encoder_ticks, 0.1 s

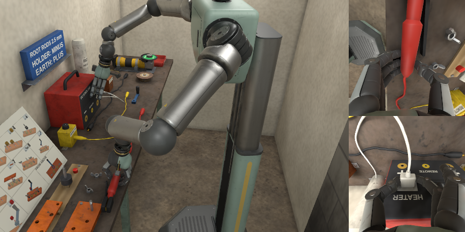R joints 79 61 -104 89 -53 -13 32, 579 -418 136, 27 -2 -96, 12 99 1, 27, tips 0 -21 143, 23 77 145, 0 23 146, -23 78 145. L joints 52 41 -91 100 -54 -38 -53, 455 155 23, 20 -8 -98, 97 -13 21, 26, tips 0 24 145, 23 -20 146, 0 -20 146, -23 -18 146. Torso joints 923. Base. Camera 329 1098 900, -9 -85 -53, -100 9 3
2944,2743,870,3061,1447,1896,2412,27,0,-21,143,23,77,145,0,23,146,-23,78,145,2642,2515,1013,3189,1438,1620,1444,26,0,24,145,23,-20,146,0,-20,146,-23,-18,146,923,0,0,2048

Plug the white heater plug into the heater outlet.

2946,2744,870,3067,1444,1892,2416,12,0,14,123,23,77,145,0,-29,110,-23,77,145,2641,2518,1012,3194,1438,1617,1446,11,0,2,136,23,-7,141,0,-6,141,-23,-8,143,924,0,0,2048
